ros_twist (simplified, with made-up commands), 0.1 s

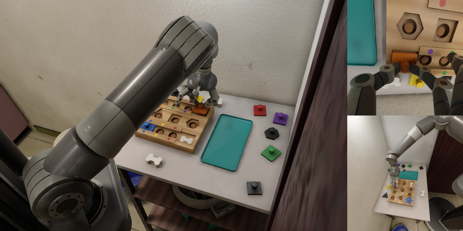R 551 392 82, -7 6 -100, -72 68 9, 15, tips 0 -21 175, 30 94 176, 0 17 177, -30 96 176. Base. Camera 234 -392 914, 16 67 -72, 93 -36 -12

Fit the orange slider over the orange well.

twist: {linear: {x: 0.001, y: 0.000, z: -0.022}, angular: {x: -0.07, y: -0.05, z: -0.04}}
gripper: {position: 0.001}
thumb: {thumb_x: 0.000, thumb_y: 0.000, thumb_z: 0.000}
index: {index_x: 0.000, index_y: 0.000, index_z: 0.000}
middle: {middle_x: 0.000, middle_y: 0.000, middle_z: 0.000}
ring: {ring_x: 0.000, ring_y: 0.000, ring_z: 0.000}
cmd_vel: {linear: {x: 0.000, y: 0.000}, angular: {z: 0.00}}
